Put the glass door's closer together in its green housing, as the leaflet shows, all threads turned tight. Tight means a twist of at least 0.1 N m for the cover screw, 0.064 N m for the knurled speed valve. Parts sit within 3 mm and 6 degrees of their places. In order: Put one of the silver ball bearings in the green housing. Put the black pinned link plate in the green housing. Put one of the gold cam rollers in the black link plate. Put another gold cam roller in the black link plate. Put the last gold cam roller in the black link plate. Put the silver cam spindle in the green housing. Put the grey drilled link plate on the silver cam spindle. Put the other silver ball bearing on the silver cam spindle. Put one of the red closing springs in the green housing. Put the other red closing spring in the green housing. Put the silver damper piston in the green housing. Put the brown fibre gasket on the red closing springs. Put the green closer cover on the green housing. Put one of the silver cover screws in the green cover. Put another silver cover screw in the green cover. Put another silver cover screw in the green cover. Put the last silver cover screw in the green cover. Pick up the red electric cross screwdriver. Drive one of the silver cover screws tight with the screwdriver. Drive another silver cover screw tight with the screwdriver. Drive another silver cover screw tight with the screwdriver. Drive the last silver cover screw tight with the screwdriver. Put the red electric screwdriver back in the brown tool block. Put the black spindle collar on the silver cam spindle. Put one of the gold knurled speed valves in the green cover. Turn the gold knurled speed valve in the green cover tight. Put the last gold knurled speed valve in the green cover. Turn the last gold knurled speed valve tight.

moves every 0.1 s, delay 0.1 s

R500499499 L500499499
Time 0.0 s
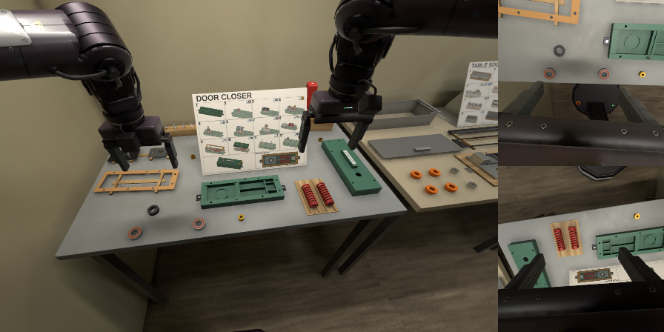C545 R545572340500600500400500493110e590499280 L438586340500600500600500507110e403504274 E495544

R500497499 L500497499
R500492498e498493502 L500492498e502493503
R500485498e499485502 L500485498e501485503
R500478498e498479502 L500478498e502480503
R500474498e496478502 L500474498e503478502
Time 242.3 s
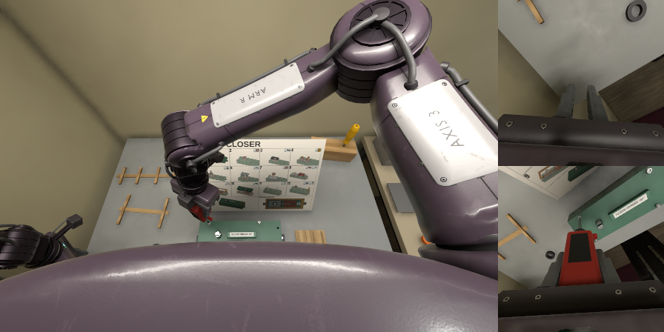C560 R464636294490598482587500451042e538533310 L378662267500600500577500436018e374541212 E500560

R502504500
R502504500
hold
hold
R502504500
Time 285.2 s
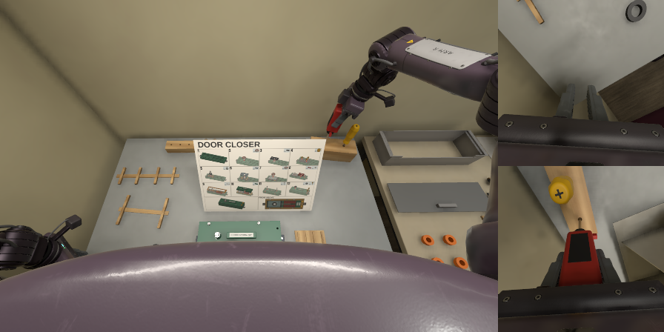C560 R580638378481598506467500406042e595543302 L377661266500600500577500436018e373541211 E500560

R500527498e490515505
R501522498e490512505
R501513498e492509503
R500505498e495505504
hold
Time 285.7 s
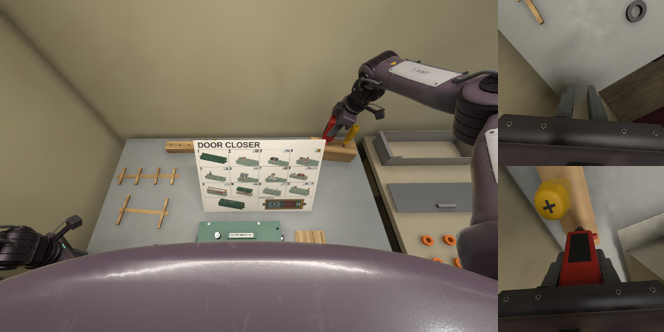C560 R580650378481598506467500406042e592550303 L377662266500600500577500436018e373541211 E500560

hold
R501500498
R501501498500500500516
hold
hold
hold
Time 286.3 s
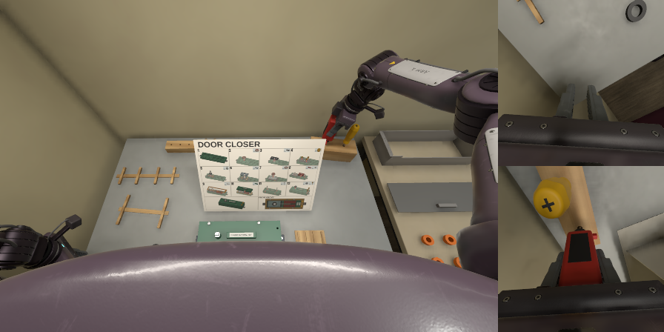C560 R580650378481598507467500406042e592549304 L377661266500600500577500436018e373541211 E500560

hold
hold
hold
hold
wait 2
R502499499
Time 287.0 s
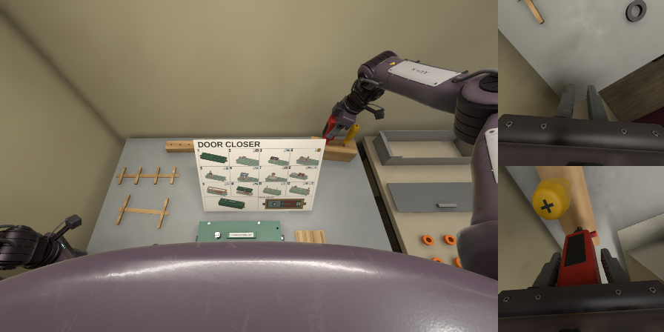C560 R580650378481598507467500406058e592550303 L377661266500600500577500436018e373541211 E500560

hold
hold
hold
R500486498
R500471498
R501459499
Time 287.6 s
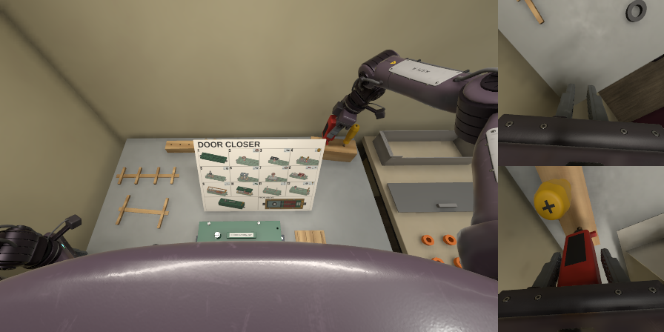C560 R580648378481598506467500406058e593548303 L377661266500600500577500436018e373541211 E500560

R501455497
R501461492499496500500
R503473485499492498500
R504486478499488497500
R505496473499485496500
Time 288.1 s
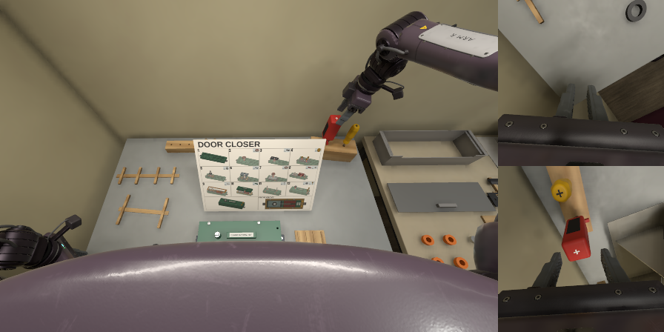C560 R580628375482598505473500404058e598536299 L377661266500600500577500436018e373541211 E500560

R505501470499484495500
R506505469499483495500
R505516471500484496500
R504527474500486496500
R505537476500486496500e508520496
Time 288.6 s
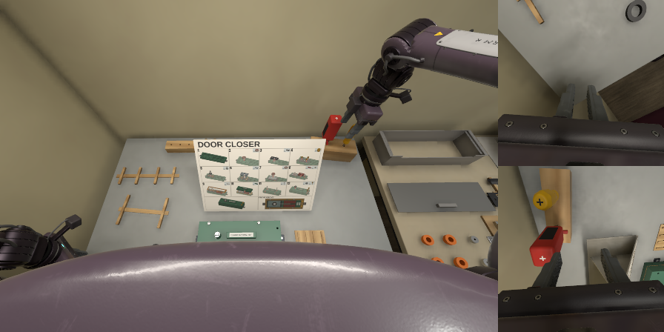C560 R583630360490600500503500400058e606533292 L377661266500600500577500436018e373541211 E500560

R505543477501486496500e508524496
R505546475501486496500
R504544476501487497500
R503537481501490497500e502522498
R502528487501493498500e501519499
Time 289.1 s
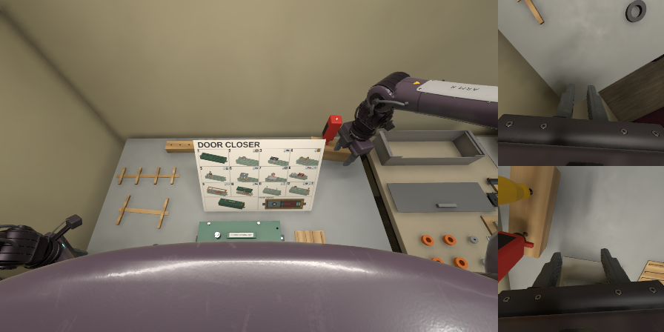C560 R584654347498600499529500404058e610544290 L377662266500600500577500436018e373541211 E500560

R502516493e499508501
Re499503501
R500499499
hold
B500500499
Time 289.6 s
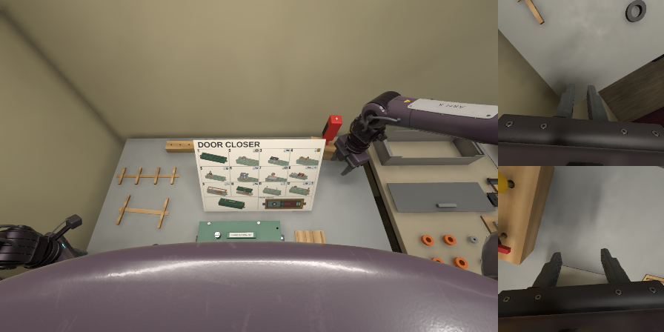C560 R585662344500600500535500406058e611549289 L377662266500600500577500436018e373541211 E500560

B499501492
R501499499500499500500 B497502480
B496503465
B494503452
R501500499 B492504442
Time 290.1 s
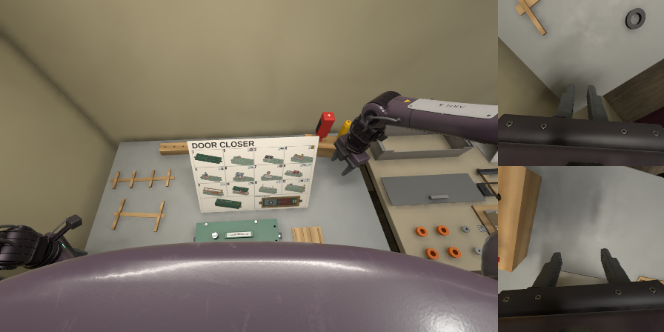C560 R585662344500600500536500407058e611549289 L377662266500600500577500436018e373541211 E500560

R501500499 B492505435
B492506431
B491506430
B491506431
B492505437
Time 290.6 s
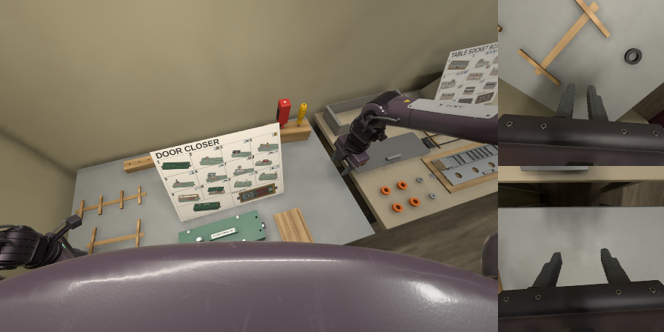C560 R585662344500600500536500407058e610549289 L377662266500600500577500436018e373541211 E500560

B493504445
B494503455
B496503468
B498502482
hold
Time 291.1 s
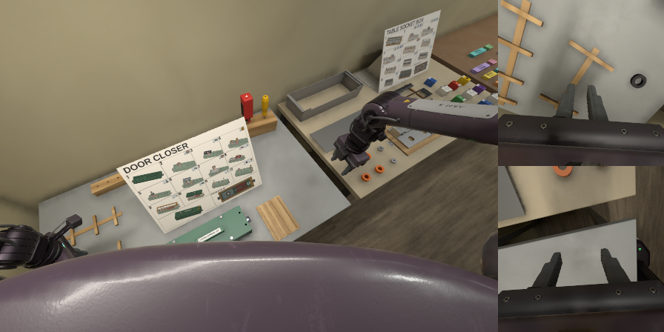C560 R585662344500600500536500407058e610549289 L377661267500600500577500436018e373541212 E500560

hold
hold
hold
hold
L504501495500495501534
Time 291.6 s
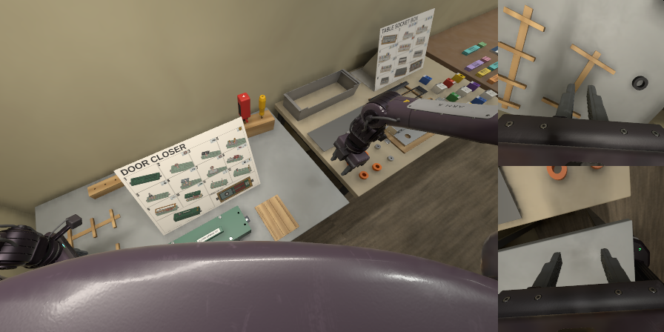C560 R585662344500600500536500407058e611549289 L377662266500600500577500436018e373541211 E500560

L508503491499490501500
L511504487498486501500
L512505484497483501500
L513506484497482501500
L514506484497483501500
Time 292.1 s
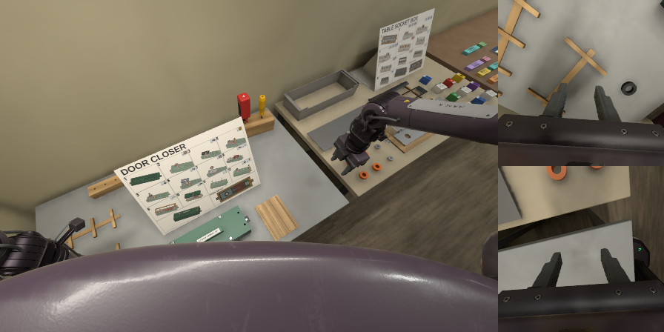C560 R585662344500600500536500407058e610549289 L381664262498600497589500454048e373541211 E500560

L514505484497482501500e500503500
L514505484497482501500e498503504
L514506483497482501500e496496511
L514506483497482500500e494493518
L514506484497482500500e494493519
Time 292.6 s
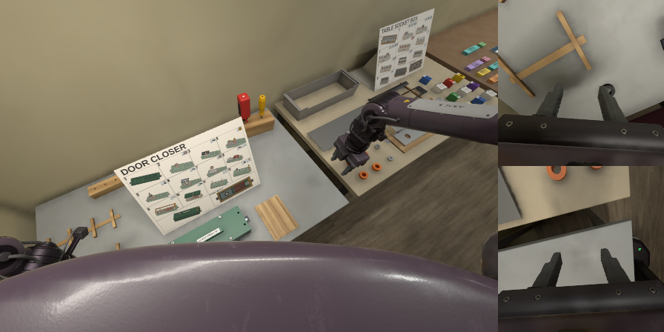C560 R585662344500600500536500407058e610549289 L389667253498600491599500487052e372541213 E500560

L515505485497483500500e495496517
L515505484497482500500e496498515
L515506483497482499500e496497515
L515506484497482499500e496498513
L514506485497482499500
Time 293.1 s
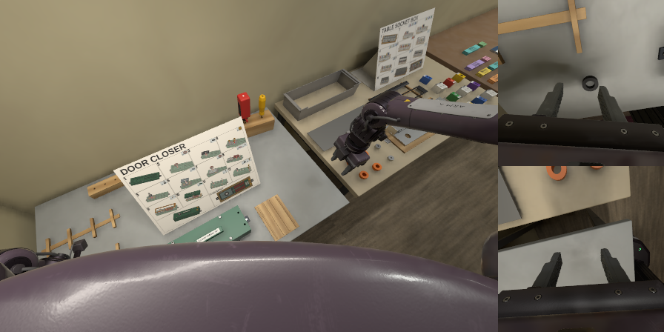C560 R585662344500600500536500407058e610549289 L397670244503599485598500521052e370538222 E500560

R500500499 L512509487498484499500
L511513488498487499500e497508516
L507518491499492499500e496512525
L504521495499496499500e496515526
L502514498500498500500
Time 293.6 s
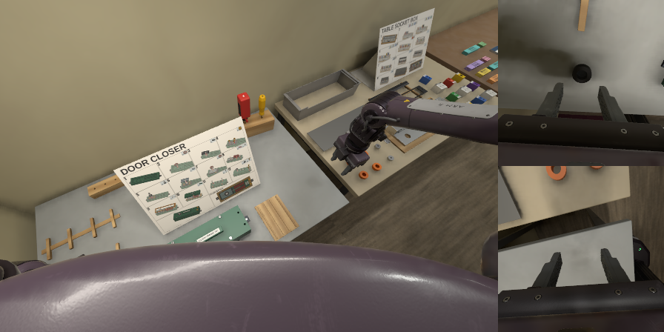C560 R585662344500600500536500407058e610549289 L403677238509598482589500546052e368542230 E500560

hold
hold
hold
L500508499
L500517499
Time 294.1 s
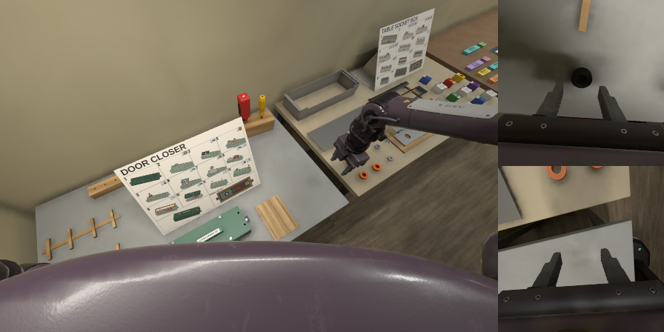C560 R585662344500600500536500407058e610549289 L403681237510598482588500548052e368545234 E500560

L500517500
L500512500
L501506498
hold
hold
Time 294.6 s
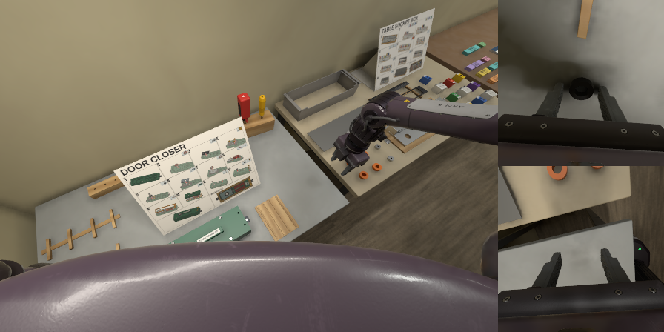C560 R585662344500600500536500407058e610549289 L403688237510598482588500548052e368550240 E500560

L500499500500500500460
L500500500500500500460
L500500500500500500460
hold
L500500499500500500460
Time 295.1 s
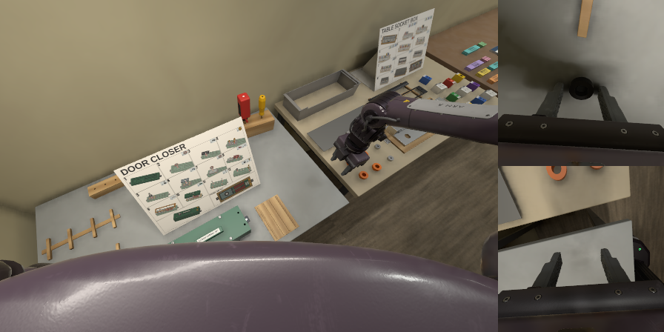C560 R585662344500600500536500407058e610549289 L403688237510598482588500548049e368551241 E500560

L501500499500500500464
hold
hold
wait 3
L501487500
L504475502500502500500
